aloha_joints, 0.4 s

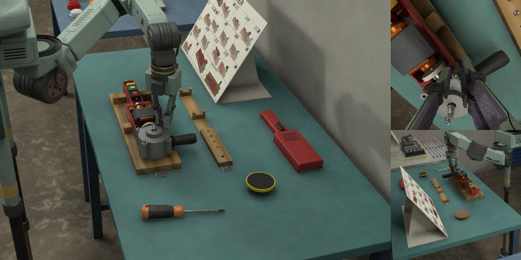R joints -42 112 71 127 61 91 -142, 530 -164 102, 0 0 -100, 80 -60 0, 15. Torso joints 618. Base. Camera 178 -1494 974, 26 79 -55, 95 -30 3
[-0.735, 1.963, 1.232, 2.216, 1.062, 1.586, -2.485, 0.12, 0.618, 0.000, 0.000, 0.000]

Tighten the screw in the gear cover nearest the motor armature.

[-0.673, 1.820, 1.182, 2.208, 1.135, 1.717, -2.097, 0.00, 0.619, 0.000, 0.000, 0.000]
